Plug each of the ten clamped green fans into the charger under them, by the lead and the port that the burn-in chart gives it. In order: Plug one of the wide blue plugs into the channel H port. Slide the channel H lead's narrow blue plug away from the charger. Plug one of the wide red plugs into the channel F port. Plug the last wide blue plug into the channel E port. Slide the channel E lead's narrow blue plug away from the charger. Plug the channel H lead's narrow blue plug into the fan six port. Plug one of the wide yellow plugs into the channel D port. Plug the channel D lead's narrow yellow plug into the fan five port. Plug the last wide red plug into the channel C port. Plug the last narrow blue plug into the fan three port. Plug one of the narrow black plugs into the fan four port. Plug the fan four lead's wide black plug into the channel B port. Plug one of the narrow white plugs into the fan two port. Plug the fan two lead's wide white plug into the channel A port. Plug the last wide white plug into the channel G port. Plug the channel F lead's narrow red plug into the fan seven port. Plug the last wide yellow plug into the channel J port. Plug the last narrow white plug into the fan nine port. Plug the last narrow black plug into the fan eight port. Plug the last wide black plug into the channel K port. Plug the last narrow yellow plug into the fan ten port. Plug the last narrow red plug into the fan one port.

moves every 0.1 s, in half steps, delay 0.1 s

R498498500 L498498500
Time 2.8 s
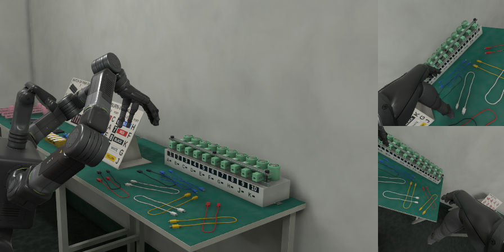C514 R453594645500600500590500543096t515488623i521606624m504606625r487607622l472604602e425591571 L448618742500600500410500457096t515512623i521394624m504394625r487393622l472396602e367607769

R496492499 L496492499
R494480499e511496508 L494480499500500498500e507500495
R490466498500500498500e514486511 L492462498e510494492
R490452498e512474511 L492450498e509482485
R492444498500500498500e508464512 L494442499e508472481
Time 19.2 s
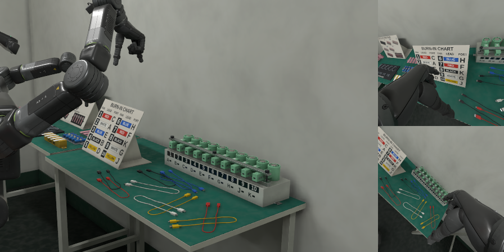C514 R445544661500600500564500577072t515488623i515605624m506544575r490540566l479539560e423550587 L387609798524596484474490404072t515512623i515395624m506456575r491460567l479461560e292580781

hold
L501498496
hold
hold
R507514483500508500500
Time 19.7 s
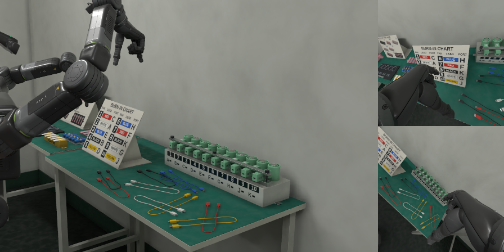C514 R445544661500600500564500577072t515488623i515605624m506544575r490540566l479539560e423550587 L387609798524596483474490404072t515512623i515395624m506456575r491460567l479461560e292580781

R517532467502520502500
R532556443503532507500
R543572429506542509500
R546582421506548509500
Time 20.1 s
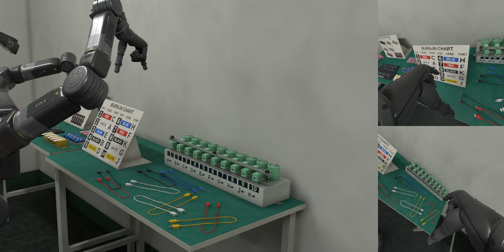C514 R449551655497600501574501567072t515488623i515605624m506544575r490540566l479539560e424554581 L387609798524596483474490404072t515512623i515395624m506456575r491460567l479461560e292580781

R546584421506550509500
R546582423506548509500
R546582423507548507500
R546582423509548508500
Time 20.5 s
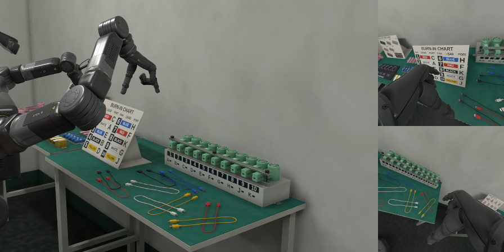C514 R458567640493599508592504540072t515488623i515605624m506544575r490540566l479539560e424564567 L387609798524596483474490404072t515512623i515395624m506456575r491460567l479461560e292580781

R544582423509548506500
R543580425509548506500
R544582423509548504500
R545580425509548504500
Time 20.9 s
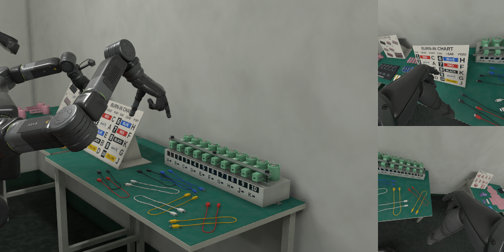C514 R467584626492598517599506508072t515488623i515605624m506544575r490540566l479539560e421575555 L387609797524596483474490404072t515512623i515395624m506456575r491460567l479461560e292580781

R545582425510548502500e467538451
R545582425510548502500
R543580427510546502500
R534566439508538502500
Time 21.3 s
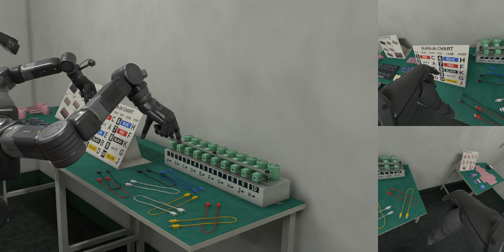C514 R476600612497597525597509477072t515488623i515605624m506544575r490540566l479539560e415583545 L387609797524596483474490404072t515512623i515395624m506456575r491460567l479461560e292580781

R527550454506530499500
R515526476502516498500
R506510491
hold
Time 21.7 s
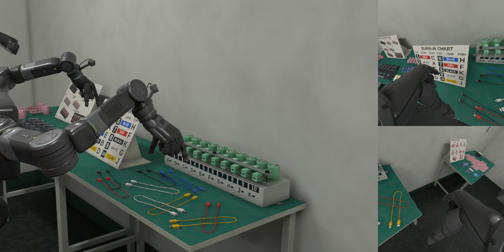C514 R481609605502596529592510461072t515488623i515605624m506544575r490540566l479539560e411587541 L387608797524596483474490404072t515512623i515395624m506456575r491460567l479461560e292580781

hold
R498498500
hold
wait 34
B505502503
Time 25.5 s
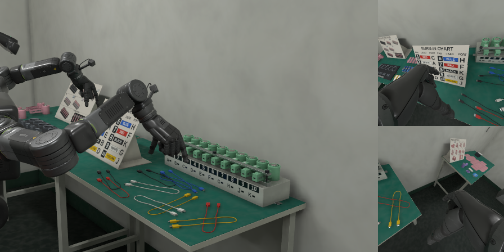C514 R480609604502596529592510461072t515488623i515605624m506544575r490540566l479539560e411587541 L387608797524596483474490404072t515512623i515395624m506456575r491460567l479461560e292580781

B515507511
B529515521
B541521530
B549526536
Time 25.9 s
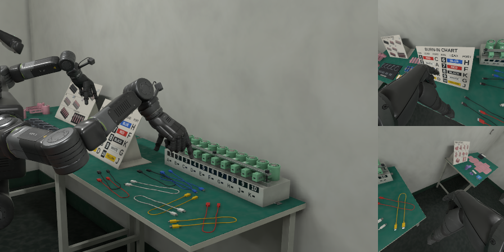C514 R487608616501596530593510465072t515488623i515605624m506544575r490540566l479539560e419587548 L386607805525596485478491403072t515512623i515395624m506456575r491460567l479461560e292580785

B553528540
B554528539
B551526537
B542522531
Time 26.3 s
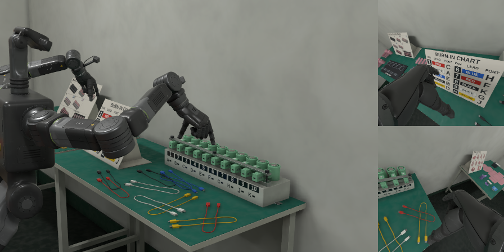C514 R505609656497596528596510475072t515488623i515605624m506544575r490540566l479539560e443587578 L384609832526596487489490401072t515512623i515395624m506456575r491460567l479461560e292580800

B530516523
B517509513
hold
hold
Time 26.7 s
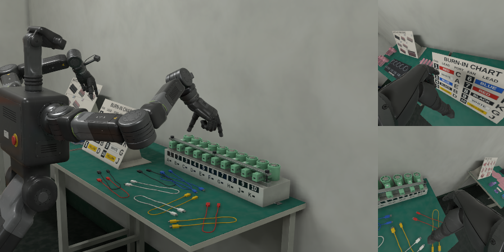C514 R511609677496596528598510481072t515488623i515605624m506544575r490540566l479539560e456588598 L380609846527596488494489401072t515512623i515395624m506456575r491460567l479461560e290580809

hold
hold
hold
hold
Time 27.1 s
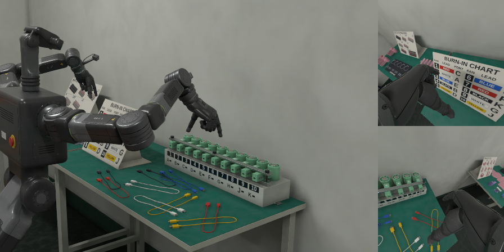C514 R511608674496596529598510481072t515488623i515605624m506544575r490540566l479539560e457587598 L380608844527596489494490401072t515512623i515395624m506456575r491460567l479461560e290580809

hold
hold
hold
hold
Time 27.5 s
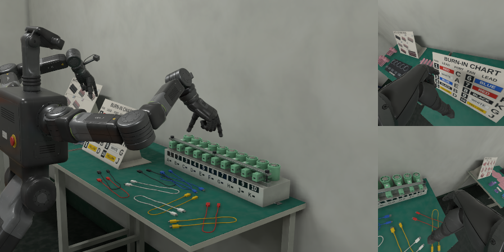C514 R511609675496596528598510481072t515488623i515605624m506544575r490540566l479539560e457587599 L380609845527596489494490401072t515512623i515395624m506456575r491460567l479461560e290580809

hold
hold
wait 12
R501514516500494500500t500505502i500490502
R502534533500488498500t500510501i500484500
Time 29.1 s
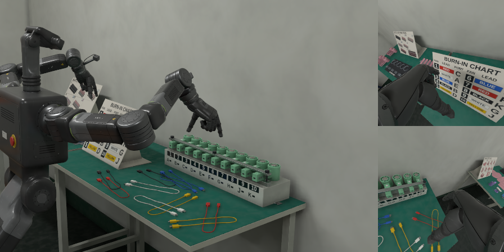C514 R511609675496596528598510481072t515488623i515605624m506544575r490540566l479539560e457588599 L380608845527596489494490401072t515512623i515395624m506456575r491460567l479461560e290580809

R501560557501480496500t500511501i500484497
R500572571503476496500t500511500i500488491
R502582582503474496500t500510496i501489484
R502584582503472496500t500511489i501489486
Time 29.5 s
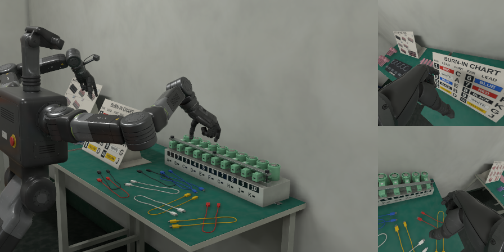C514 R511618684494596528599508492050t515500624i515586621m506544575r490540566l479539560e459589602 L380608845527596489494490401072t515512623i515395624m506456575r491460567l479461560e290580809

R503584580505472495500t500512483i501490491
R503584580505472495500t500509486i501490498
R503584580505472495500t501511492i501495500
R502584582505472497500t501511497i500495500e524520552
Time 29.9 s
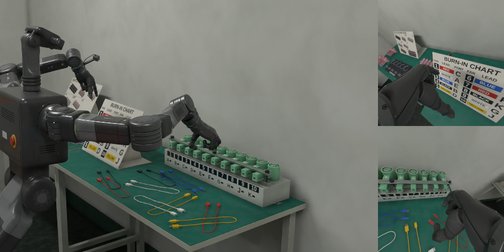C514 R512635700491595529599506511028t516515609i517573607m506544575r490540566l479539560e463593609 L380609845527596489494490401072t515512623i515395624m506456575r491460567l479461560e290580809

R502584582505472497500t501508500i500499500
R502582582505472497500t500502499i501493498m500500498r500500499l500500499
R500584582505472495500t500496500i500498500m500500499r499500500l500501500
R503582580505474495500t500502499m500500501l500500501
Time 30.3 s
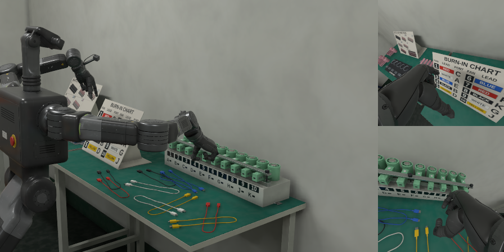C514 R512652717487595529595504530016t517524607i517568607m506544574r490540566l479539559e468598620 L380609845527596489494490401072t515512623i515395624m506456575r491460567l479461560e290580809

R501582576505474497500m500500501l500500501
R503578570505476497500
R503574558505480497500t501505499i501494498m500500499r501500499l500500499
R501568545504484499500t501501500i500501500m499500500r501500500
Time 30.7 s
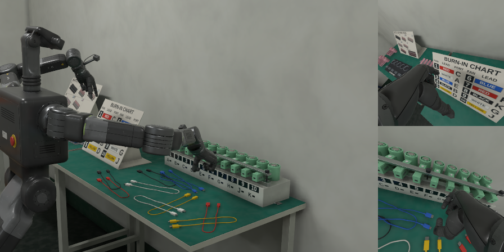C514 R512668731483594529589502546014t517526606i517567608m506544574r489540566l479539560e471605633 L380609845527596489494490401072t515512623i515395624m506456575r491460567l479461560e290580809

R501554527i500501500m500500501
R500538510502496498500m500500501
R500520500l500500501
hold
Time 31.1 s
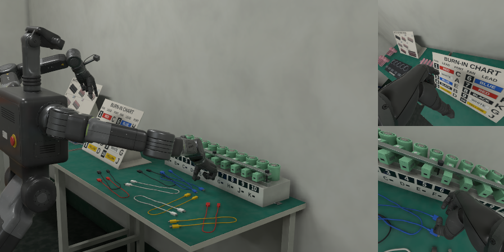C514 R512679738481594529585501553013t518527606i518567607m506543575r490540566l479539559e471611641 L380609845527596489494490401072t515512623i515395624m506456575r491460567l479461560e290580809

hold
hold
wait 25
R498508502
R497522504
